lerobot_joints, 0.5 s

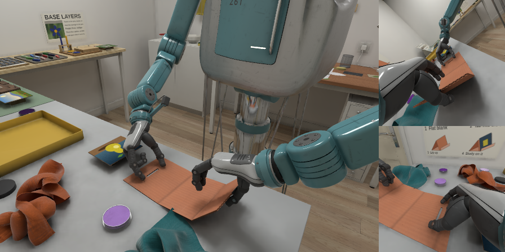R joints 11 20 -37 78 53 -26 15, 417 -57 16, -7 65 -76, 99 11 0, 38, tips 17 10 125, 16 83 125, 6 44 74. L joints 40 47 -78 83 126 -27 -87, 397 144 58, 9 -29 -95, -27 91 -31, 53, tips 15 -12 124, 21 -80 125, 4 -80 125. Torso joints 441. Base. Camera 715 365 420, -64 -61 -47, -70 71 2
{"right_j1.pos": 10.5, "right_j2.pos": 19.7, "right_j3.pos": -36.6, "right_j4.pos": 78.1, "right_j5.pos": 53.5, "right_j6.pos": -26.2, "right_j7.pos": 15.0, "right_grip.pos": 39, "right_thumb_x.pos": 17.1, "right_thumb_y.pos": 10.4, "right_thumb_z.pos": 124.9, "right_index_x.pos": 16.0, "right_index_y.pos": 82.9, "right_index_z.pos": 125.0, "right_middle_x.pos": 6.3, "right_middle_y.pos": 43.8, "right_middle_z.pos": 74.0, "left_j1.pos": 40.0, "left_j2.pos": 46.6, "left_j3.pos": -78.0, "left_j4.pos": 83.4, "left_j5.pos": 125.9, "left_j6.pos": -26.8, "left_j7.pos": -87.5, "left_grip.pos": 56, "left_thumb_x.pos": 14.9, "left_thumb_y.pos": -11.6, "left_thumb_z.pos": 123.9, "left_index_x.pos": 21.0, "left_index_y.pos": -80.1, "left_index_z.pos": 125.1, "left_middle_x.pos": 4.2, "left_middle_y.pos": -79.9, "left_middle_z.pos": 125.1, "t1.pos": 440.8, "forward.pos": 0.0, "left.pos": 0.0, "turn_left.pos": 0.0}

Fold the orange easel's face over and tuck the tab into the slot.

{"right_j1.pos": 10.2, "right_j2.pos": 19.2, "right_j3.pos": -37.1, "right_j4.pos": 76.6, "right_j5.pos": 53.6, "right_j6.pos": -24.6, "right_j7.pos": 13.9, "right_grip.pos": 33, "right_thumb_x.pos": 15.2, "right_thumb_y.pos": 14.9, "right_thumb_z.pos": 124.3, "right_index_x.pos": 15.1, "right_index_y.pos": 79.3, "right_index_z.pos": 125.0, "right_middle_x.pos": 6.3, "right_middle_y.pos": 43.8, "right_middle_z.pos": 68.8, "left_j1.pos": 42.4, "left_j2.pos": 40.8, "left_j3.pos": -82.2, "left_j4.pos": 80.7, "left_j5.pos": 121.2, "left_j6.pos": -23.0, "left_j7.pos": -81.9, "left_grip.pos": 41, "left_thumb_x.pos": 14.9, "left_thumb_y.pos": -15.5, "left_thumb_z.pos": 125.0, "left_index_x.pos": 21.0, "left_index_y.pos": -80.5, "left_index_z.pos": 125.2, "left_middle_x.pos": 4.2, "left_middle_y.pos": -80.1, "left_middle_z.pos": 125.1, "t1.pos": 440.4, "forward.pos": -0.1, "left.pos": 0.0, "turn_left.pos": 0.0}
